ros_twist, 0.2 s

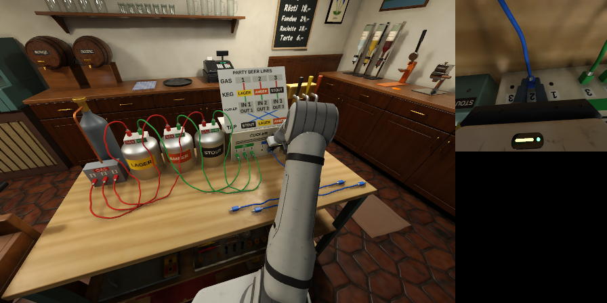R 672 -293 858, 48 2 -88, -3 100 0, 15. Base. Camera 8 129 1396, 78 -20 -60, -24 -97 0

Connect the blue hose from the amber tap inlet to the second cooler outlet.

twist: {linear: {x: -0.005, y: 0.006, z: -0.001}, angular: {x: 0.00, y: 0.00, z: 0.00}}
gripper: {position: 0.000}
cmd_vel: {linear: {x: 0.000, y: 0.000}, angular: {z: 0.00}}
